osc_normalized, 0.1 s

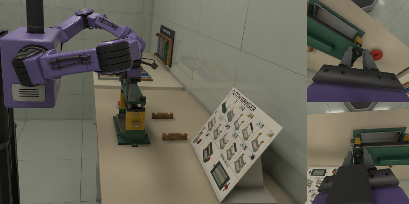R 414 -64 204, 0 0 -100, -14 99 0, 34. L 414 185 205, 0 0 -100, -37 93 0, 34. Base. Camera 236 -1285 605, 21 92 -32, 98 -19 8

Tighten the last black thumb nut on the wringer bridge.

[0.000, 0.000, 0.000, 0.000, 0.000, 0.010, 0.28, 0.000, 0.000, -0.003, 0.002, -0.001, 0.015, 0.29, 0.000, 0.000, 0.000]
